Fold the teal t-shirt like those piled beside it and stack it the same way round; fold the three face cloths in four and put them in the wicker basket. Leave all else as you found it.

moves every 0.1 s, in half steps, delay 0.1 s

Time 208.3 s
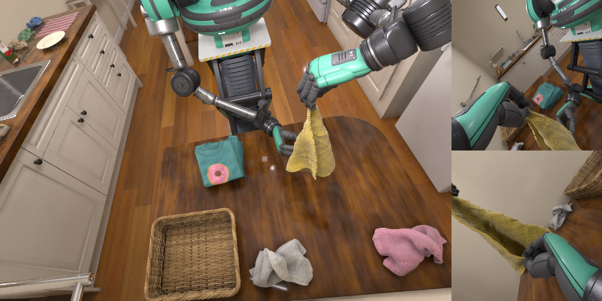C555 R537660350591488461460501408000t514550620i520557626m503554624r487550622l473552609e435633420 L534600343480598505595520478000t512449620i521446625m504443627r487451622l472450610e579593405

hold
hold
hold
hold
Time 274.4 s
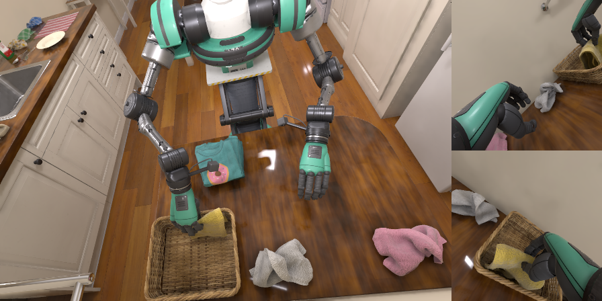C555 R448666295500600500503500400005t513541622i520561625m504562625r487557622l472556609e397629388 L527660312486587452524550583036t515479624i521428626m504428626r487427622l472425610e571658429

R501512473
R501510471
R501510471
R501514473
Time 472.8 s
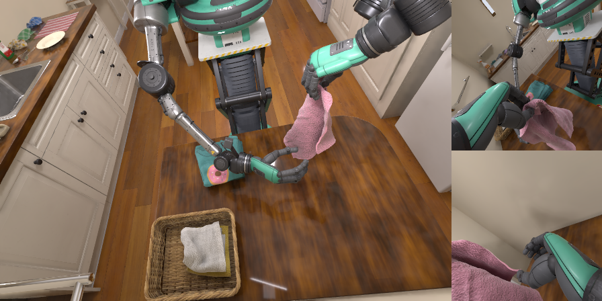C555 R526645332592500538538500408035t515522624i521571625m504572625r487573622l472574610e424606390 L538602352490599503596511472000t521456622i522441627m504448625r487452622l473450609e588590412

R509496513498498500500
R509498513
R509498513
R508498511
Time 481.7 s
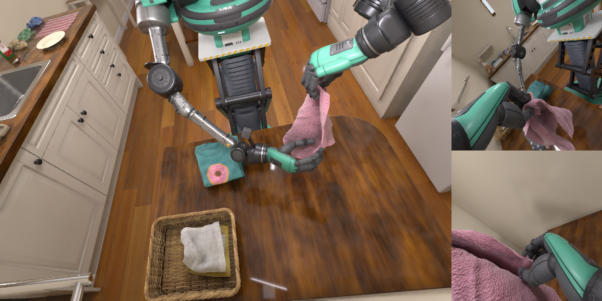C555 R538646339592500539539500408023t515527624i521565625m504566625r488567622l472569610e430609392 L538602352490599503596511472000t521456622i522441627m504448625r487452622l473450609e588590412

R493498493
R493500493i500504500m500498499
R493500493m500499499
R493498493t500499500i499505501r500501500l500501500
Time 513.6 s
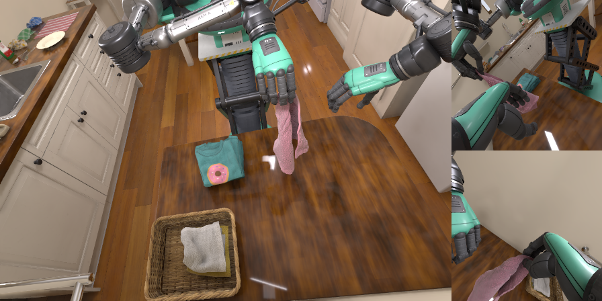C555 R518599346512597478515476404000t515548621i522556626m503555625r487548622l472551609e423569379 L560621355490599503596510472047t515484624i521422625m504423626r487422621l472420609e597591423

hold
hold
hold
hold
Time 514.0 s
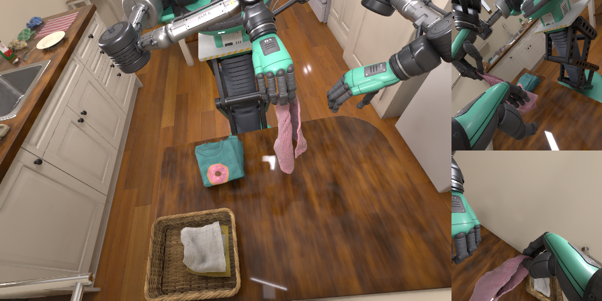C555 R518599346512597478515476404000t515548621i522556626m503555625r487548622l472551609e423569379 L560621355490599503596510472047t515484624i521422625m504423626r487422621l472420609e597591423

hold
hold
hold
hold
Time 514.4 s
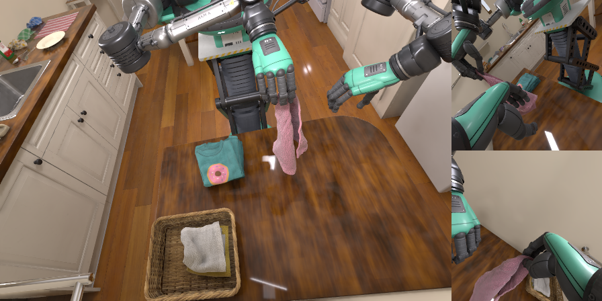C555 R518599346512597478515476404000t515548621i522556626m503555625r487548622l472551609e423569379 L560621355490599503596510472047t515484624i521422625m504423626r487422621l472420609e597591423

hold
hold
hold
hold
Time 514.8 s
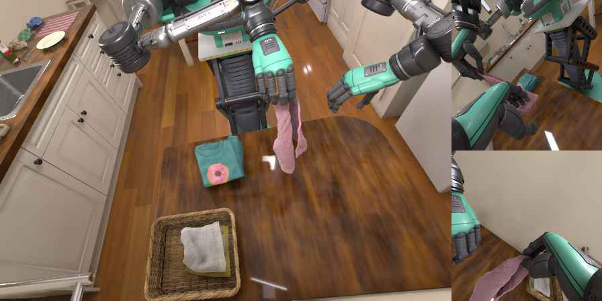C555 R518599346512597478515476404000t515548621i522556626m503555625r487548622l472551609e423569379 L560621355490599503596510472047t515484624i521422625m504423626r487422621l472420609e597591423

hold
hold
hold
hold
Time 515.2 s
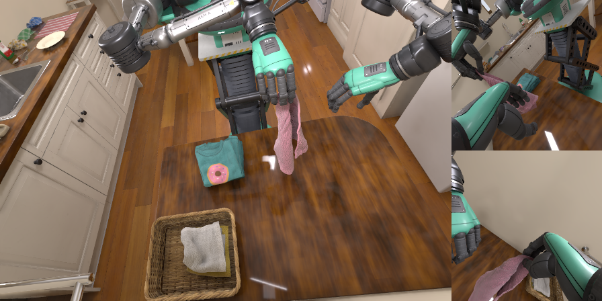C555 R518599346512597478515476404000t515548621i522556626m503555625r487548622l472551609e423569379 L560621355490599503596510472047t515484624i521422625m504423626r487422621l472420609e597591423

hold
hold
hold
hold
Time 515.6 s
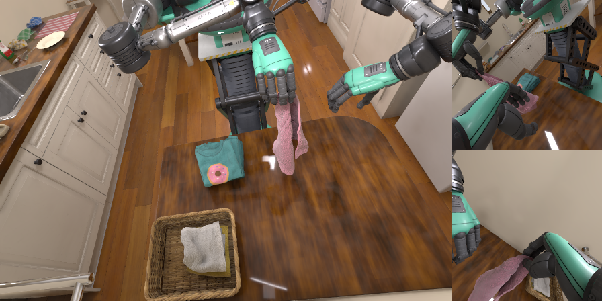C555 R518599346512597478515476404000t515548621i522556626m503555625r487548622l472551609e423569379 L560621355490599503596510472047t515484624i521422625m504423626r487422621l472420609e597591423

hold
hold
hold
hold
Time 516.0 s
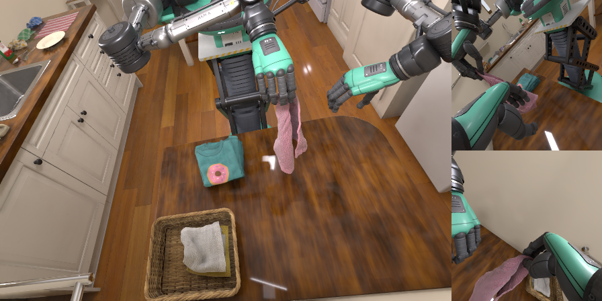C555 R518599346512597478515476404000t515548621i522556626m503555625r487548622l472551609e423569379 L560621355490599503596510472047t515484624i521422625m504423626r487422621l472420609e597591423

hold
hold
hold
hold
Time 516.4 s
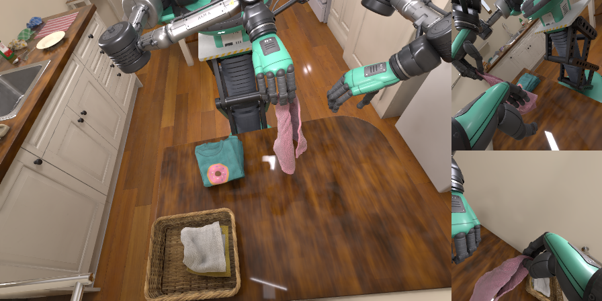C555 R518599346512597478515476404000t515548621i522556626m503555625r487548622l472551609e423569379 L560621355490599503596510472047t515484624i521422625m504423626r487422621l472420609e597591423

hold
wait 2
L496500501500498502500
L489500498503494504500
L481502496505488505500e492518500
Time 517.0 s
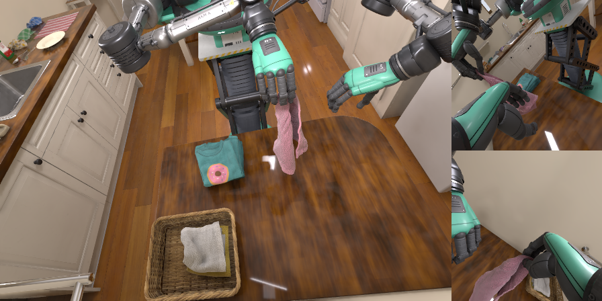C555 R518599346512597478515476404000t515548621i522556626m503555625r487548622l472551609e423569379 L560621355490599503596511473047t515484624i521422625m504423626r487422621l472420609e597591423

L470504494508482511500e486530501
L460506495513474516500e480542504
L458506494518466519500e477550508
L458506494523460524500e472560514
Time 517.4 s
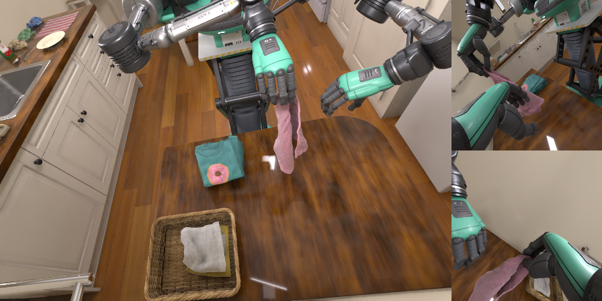C555 R518599346512597478515476404000t515548621i522556626m503555625r487548622l472551609e423569379 L554622354482598508597519487047t515484624i521422625m504422626r487422621l472420609e594596423

L462508495528454529500e468568523
L473508497535448534500e463572532
L487512498542442539500e459572542
L506516501547440542500e457572551
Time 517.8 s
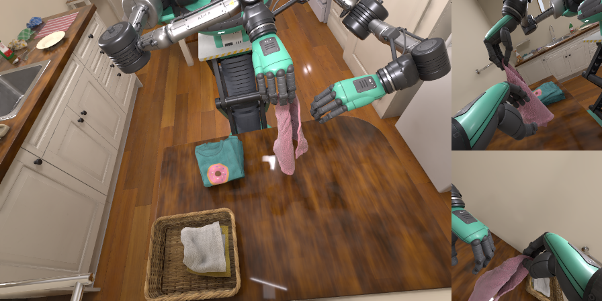C555 R518599346512597478515476404000t515548621i522556626m503555625r487548622l472551609e423569379 L545623353458589517589537524047t515484624i521422625m504422626r487422621l472420609e587610428

L526524507551438545500e455568562
L543532512554438547500e454564570
L559538519554438547500e455554574
L570546527553440545500e456546576
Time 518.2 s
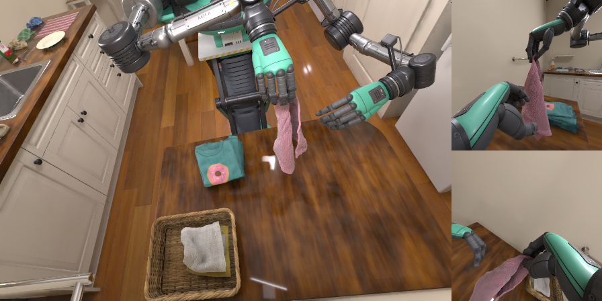C555 R518599346512597478515476404000t515548621i522556626m503555625r487548622l472551609e423569379 L548627354424562518553543573047t515484624i521422625m504422626r487422621l472420609e578624440

L576548536551444541500e457536573
L577550542546450538500e462528568
L572546545539458533500e469520559
L561540541532466527500e473512550
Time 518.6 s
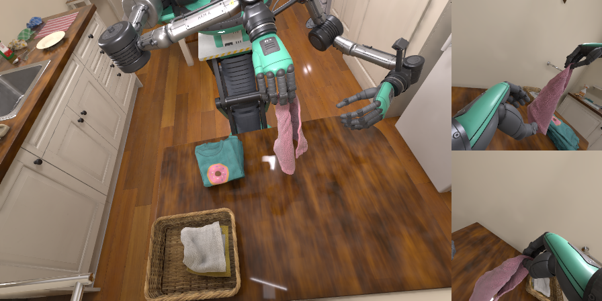C555 R518599346512597478515476404000t515548621i522556626m503555625r487548622l472551609e423569379 L564636361405531499505520598047t515484624i521422625m504422626r487422621l472420609e569633456

L547528534522474518500e481506536
L529518523514484511500e486504523
L512508510507492505500e494502511
L502502502
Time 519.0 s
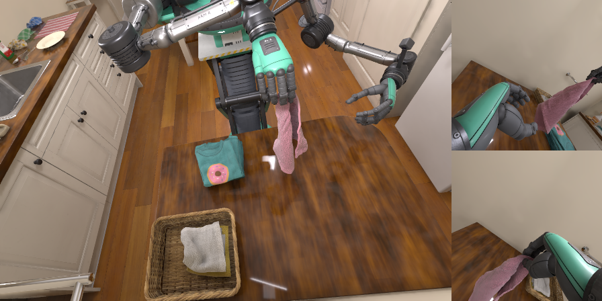C555 R518599346512597478515476404000t515548621i522556626m503555625r487548622l472551609e423569379 L574642367403518483483501599047t515484624i521422625m504422626r487422621l472420609e565635464

hold
hold
hold
hold
hold
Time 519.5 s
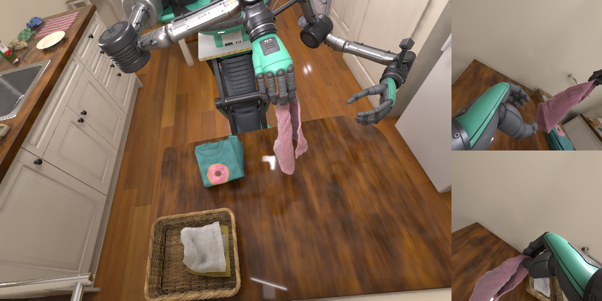C555 R518599346512597478515476404000t515548621i522556626m503555625r487548622l472551609e423569379 L575642368403518483482500598047t515484624i521422625m504422626r487422621l472420609e564635465

R498500500500496500500 L496498499
R498500500500490500500 L494500499
R498500500500486500500 L492500500
R498498502500486500500 L492500500
R500498502500484500500 L489500498
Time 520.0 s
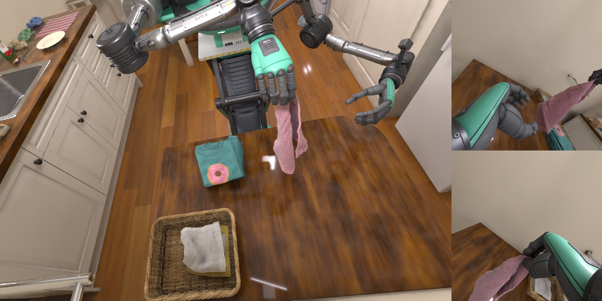C555 R518599346514597478521476405000t515548621i522556626m503555625r487548622l472551609e421569379 L574642367403518483482500598047t515484624i521422625m504422626r487422621l472420609e564635465

R500500502500480500500 L489502498
R498500500500478500500 L487502498
R498498500500478500500 L485500499
R498498500500476500500 L485500497
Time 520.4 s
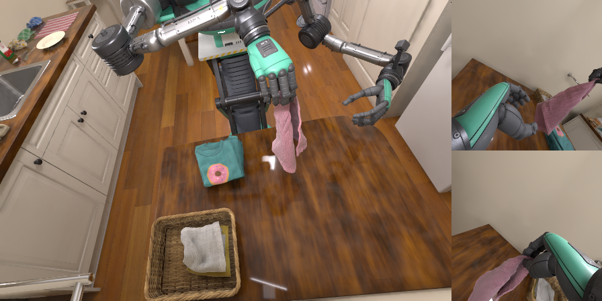C555 R518599346516597480534476409000t514548621i522556626m503555625r487548622l472551609e416570380 L571643367403518483482500598047t515484624i521422625m504422626r487422621l472420609e563635465

R498498500500474500500 L485500497
R498498500500474500500e473498505 L485500497
R500500502500474500500 L483502497t500499500i500501500r500501500
R500500502502472500500 L483502497
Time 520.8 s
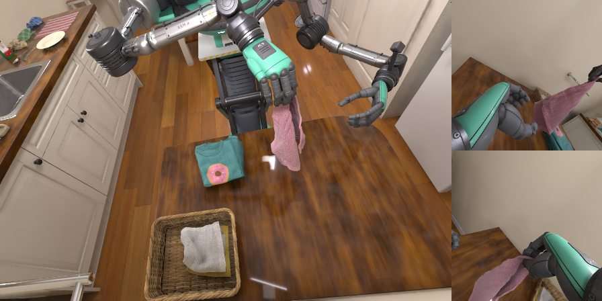C555 R518599346519597483550476417000t514549621i522556626m503555625r487548622l472551609e411570381 L568643366403518483482500598047t515484624i521422625m504422626r487422621l472420609e561636466

R500498500502472500500 L483500497
R498498500500472500500 L483500497
R498498502500470498500 L483500497500500502500
R498498500500470498500 L483500497
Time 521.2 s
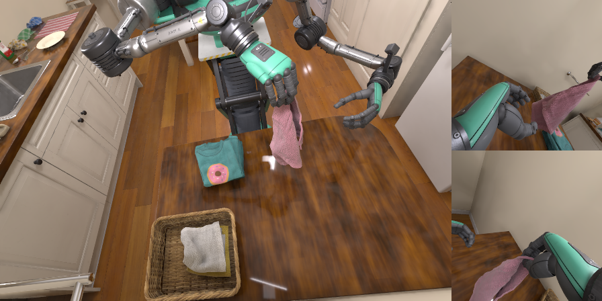C555 R518599347522597488565476428000t514549621i522556626m503555625r487548622l472551609e407571382 L565643366403518483482500598046t515483624i521423625m504422626r487422621l472420609e559637466

R498498500500470500500 L483502497m500501500l500501500
R500500500500472500500 L483502495
R500500502500472500500e496494501 L483502497
R500500502500472500500 L485502497
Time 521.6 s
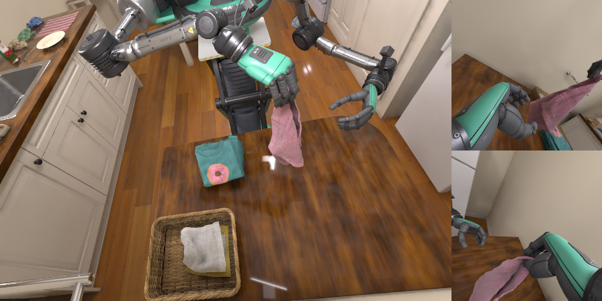C555 R518599347525597493579476444000t514549621i522556626m503555625r487548622l472551609e405572382 L561644365403517483482500598045t515483624i521423625m504423626r487422621l472421609e557637467

R498498502500472500500 L485502497e505496507
R498498502500472500500i498478490 L485500497e511492512
R500498500500474500500 L485500499e508494511
R500500502500474500500 L485500499e501500506
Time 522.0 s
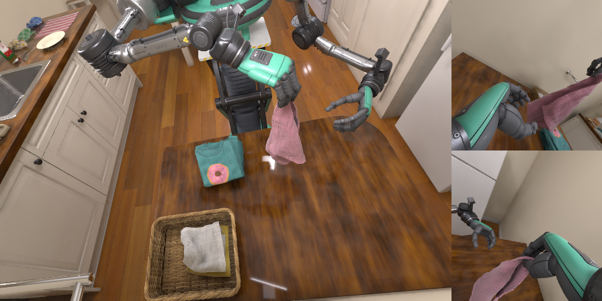C555 R518598347526597498589475461000t514549621i521556626m503555625r487548622l472551609e404572383 L558644364403517483483500598045t515483624i521423625m504423626r487422621l472421609e557637468

R500500502500476500500 L485502499
R500500500500478502500 L487502496
R500498500500480500500 L487500496
R500500502502482500500 L489500498
